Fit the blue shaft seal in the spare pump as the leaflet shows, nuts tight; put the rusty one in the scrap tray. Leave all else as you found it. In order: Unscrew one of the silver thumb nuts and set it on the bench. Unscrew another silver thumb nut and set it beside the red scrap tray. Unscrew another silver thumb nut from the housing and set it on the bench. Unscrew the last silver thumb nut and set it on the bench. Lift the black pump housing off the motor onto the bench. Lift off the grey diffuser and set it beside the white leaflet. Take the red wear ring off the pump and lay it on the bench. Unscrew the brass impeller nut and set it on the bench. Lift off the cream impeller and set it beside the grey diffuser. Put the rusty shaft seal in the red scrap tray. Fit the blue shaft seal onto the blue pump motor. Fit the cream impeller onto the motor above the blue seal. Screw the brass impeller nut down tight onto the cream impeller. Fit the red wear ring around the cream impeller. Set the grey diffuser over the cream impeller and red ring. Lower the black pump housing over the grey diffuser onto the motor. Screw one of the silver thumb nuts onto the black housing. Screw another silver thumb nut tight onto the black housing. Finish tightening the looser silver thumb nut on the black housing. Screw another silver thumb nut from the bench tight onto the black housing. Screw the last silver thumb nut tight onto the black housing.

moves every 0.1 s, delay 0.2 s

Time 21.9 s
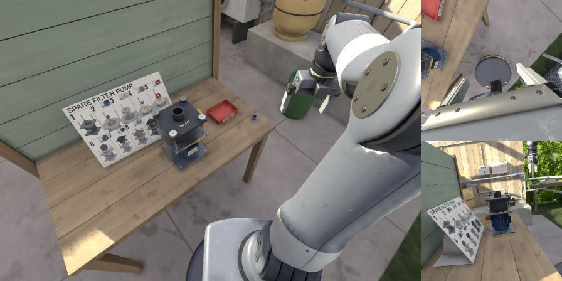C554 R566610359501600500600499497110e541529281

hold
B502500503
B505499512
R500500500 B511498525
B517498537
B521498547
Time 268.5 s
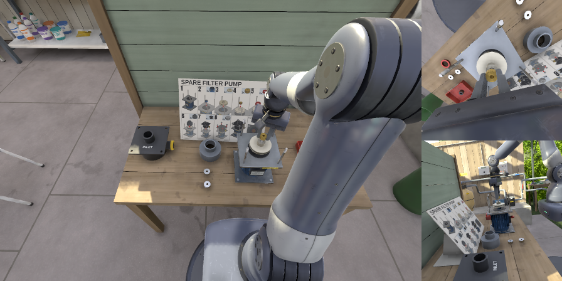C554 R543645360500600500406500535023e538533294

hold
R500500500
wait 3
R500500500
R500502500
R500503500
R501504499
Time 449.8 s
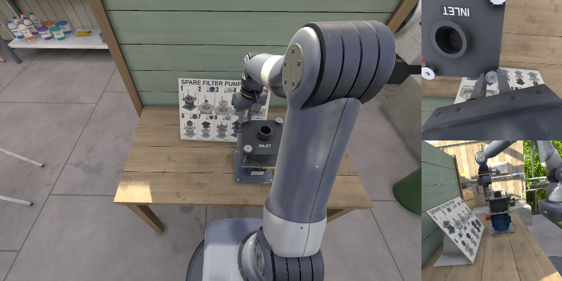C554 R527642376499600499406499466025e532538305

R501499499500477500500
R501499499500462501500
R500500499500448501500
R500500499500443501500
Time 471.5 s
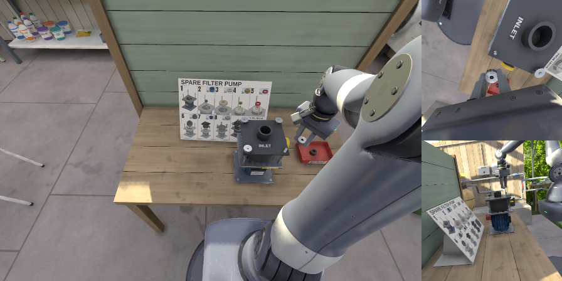C554 R568630345501600501430500572025e541528276

R494521499500494500500
R499520499500498500500
R500513500
R500506500
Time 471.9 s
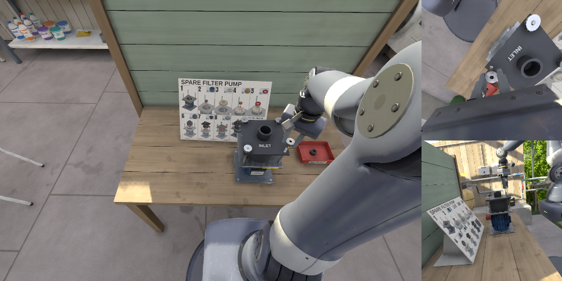C554 R560633343501600500416501555025e539528275

hold
hold
hold
R501501499
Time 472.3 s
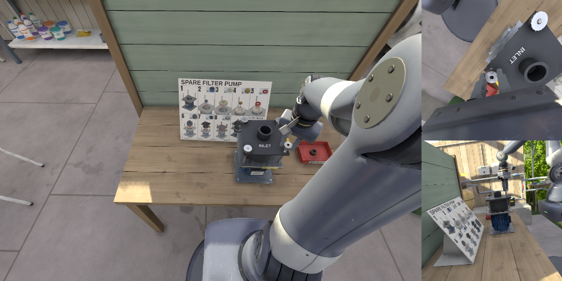C554 R559637343501600500416501555025e540528277

R501502499
R500504499
R500504499
R500503499
R500502500
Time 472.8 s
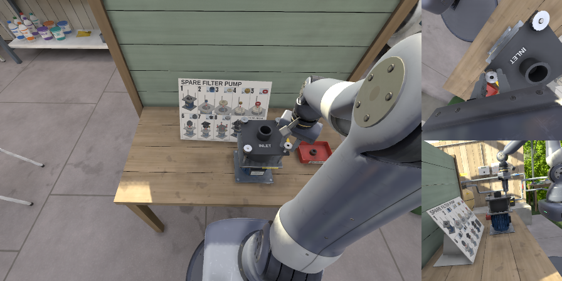C554 R560638343501600500416501555025e540528278

hold
hold
hold
R500500499501504501500
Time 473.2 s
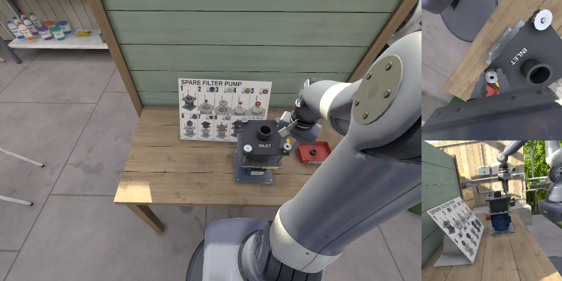C554 R560639343501600500416501555025e540528279

R500500499501513500500
R500501499500525500500
R500501500499536500500
R500502500499543500500
R500501500500545500500
